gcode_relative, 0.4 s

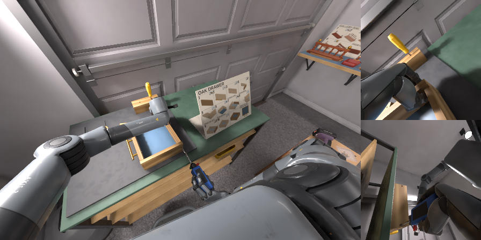R 254 -159 46, 98 18 3, -17 81 56, 34, tips 1 21 121, 25 67 123, 6 78 124, -14 68 120. L 657 -71 71, 1 1 -100, -99 -13 -1, 8, tips 16 -30 123, 24 -55 125, 6 -54 125, -13 -53 121. Base. Camera 124 -26 634, 62 -22 -75, -33 -94 0

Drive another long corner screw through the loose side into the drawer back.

T1 G91 G1 X0.0 Y0.0 Z0.0 A0.0 B0.0 C0.0 S19.3
T2 G91 G1 X0.0 Y0.0 Z0.0 A0.0 B0.0 C0.0 S0.0
